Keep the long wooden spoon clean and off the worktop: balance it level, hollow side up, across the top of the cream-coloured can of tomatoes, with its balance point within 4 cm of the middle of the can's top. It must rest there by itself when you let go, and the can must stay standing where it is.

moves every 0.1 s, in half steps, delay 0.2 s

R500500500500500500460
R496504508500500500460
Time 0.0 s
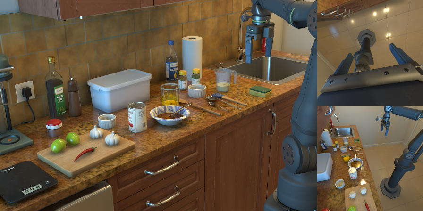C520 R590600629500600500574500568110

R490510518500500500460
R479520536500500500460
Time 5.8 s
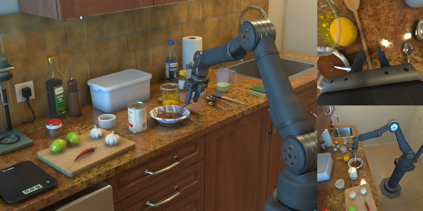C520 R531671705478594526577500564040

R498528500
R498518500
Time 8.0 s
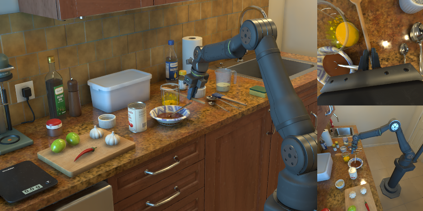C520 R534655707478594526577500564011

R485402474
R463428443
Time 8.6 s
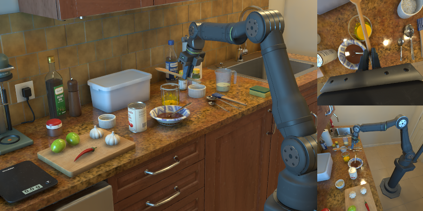C520 R524636692478594527577500564011

R436500402
R436500402500500502500
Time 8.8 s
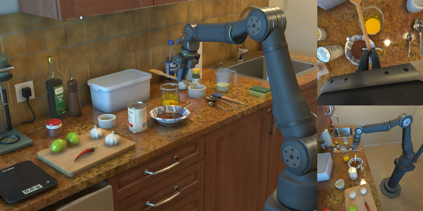C520 R516636679478594527577500564011

R436500402
R438500403
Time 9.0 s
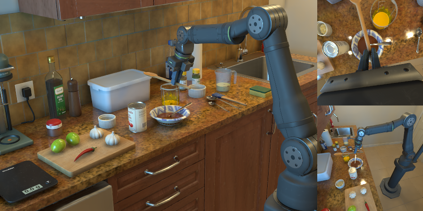C520 R509636669477594527577500564011

R434500400
R436506406
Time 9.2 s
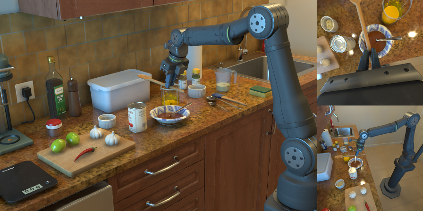C520 R504636661477593527577501564011

R442512413
R450524421500500502500
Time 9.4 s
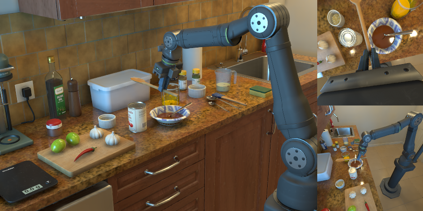C520 R497637651477593527577500564011

R461534439
R475536461
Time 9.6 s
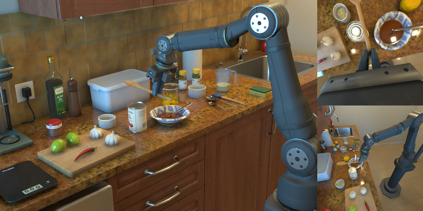C520 R491640641476593527577501564011

R486528480
R496514492
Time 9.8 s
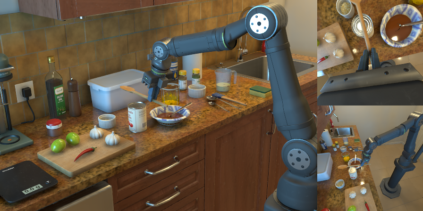C520 R489643638476593527577501564011

hold
hold
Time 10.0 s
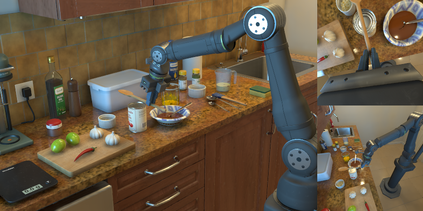C520 R488645637476593527577501564011

hold
hold
R500510500
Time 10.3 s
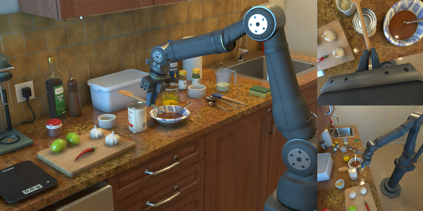C520 R488645637476593527577501564011

R500520500
R500524500
R500522500
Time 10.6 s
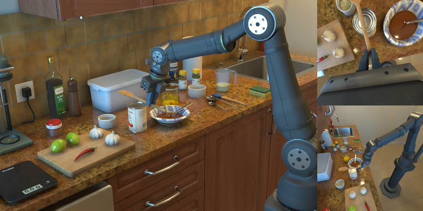C520 R488646637476593527577501564011

R500518500
R500514500
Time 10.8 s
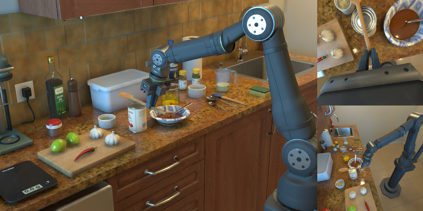C520 R488649637476593527577501564011

hold
hold
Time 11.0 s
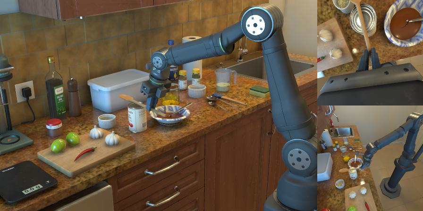C520 R488651637476593527577501564011

hold
R500500500500500500539
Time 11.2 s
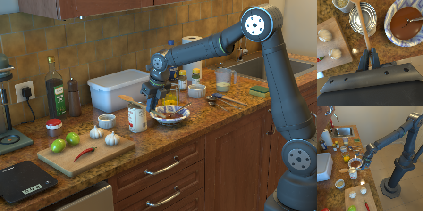C520 R488651637476593527577501564011

hold
hold
hold
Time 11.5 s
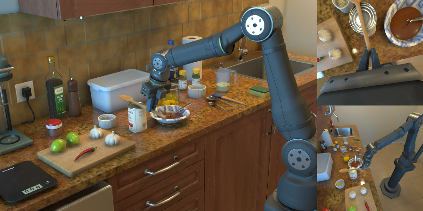C520 R488651637476593527577501564023

hold
hold
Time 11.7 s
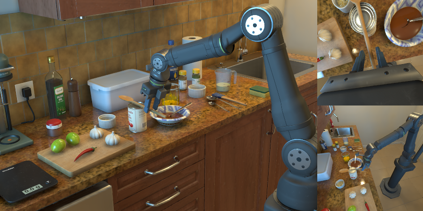C520 R488651637476593527577501564050

R500494500
R500482500
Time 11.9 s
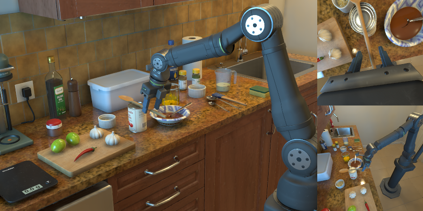C520 R488651637476593527577501564050

R502464500
R506446496
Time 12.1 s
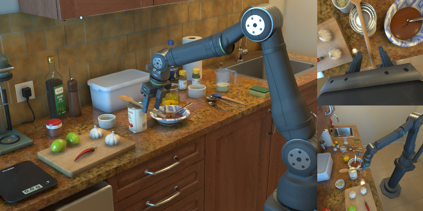C520 R488648637476593527577501564050

R518438484
R537442465
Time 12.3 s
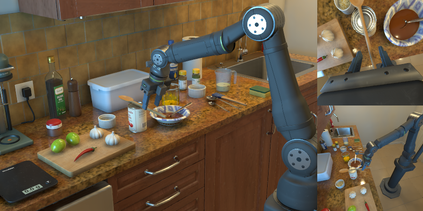C520 R489642637476593527577501564050

R551456451
R555470445
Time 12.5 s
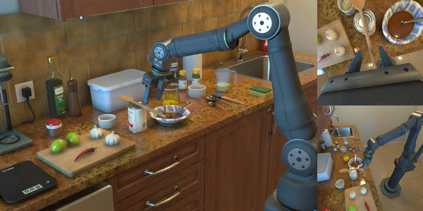C520 R494637632476593527577501564050

R549484453
R539490461
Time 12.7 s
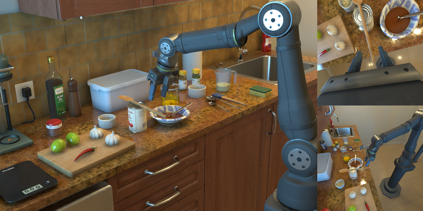C520 R498634628476593527577501564050

R525494477
R512498488
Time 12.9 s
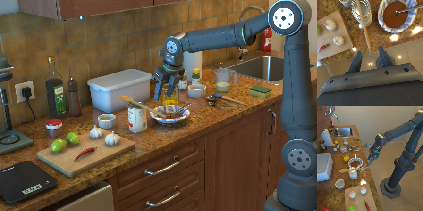C520 R502633624476593527577501564050

hold
hold
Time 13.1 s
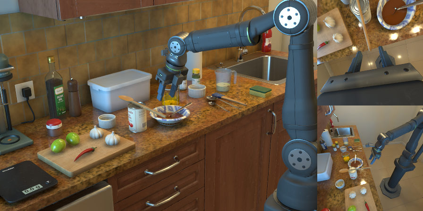C520 R504633623476593527577501564050

hold
hold
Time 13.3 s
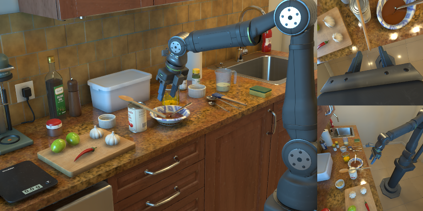C520 R504633623476593527577501564050

hold
hold
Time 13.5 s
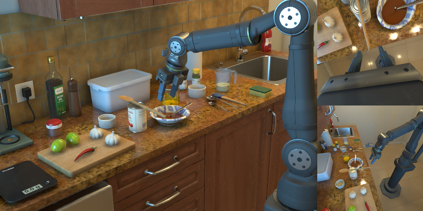C520 R504633623476593527577501564050

hold
hold
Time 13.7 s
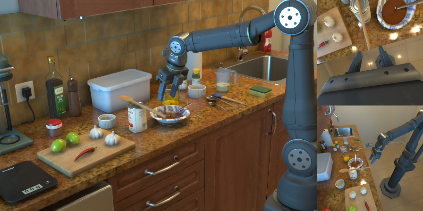C520 R504633623476593527577501564050

hold
hold
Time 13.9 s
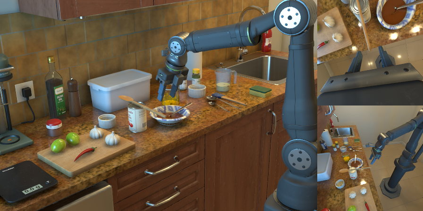C520 R504633623476593527577501564050

done
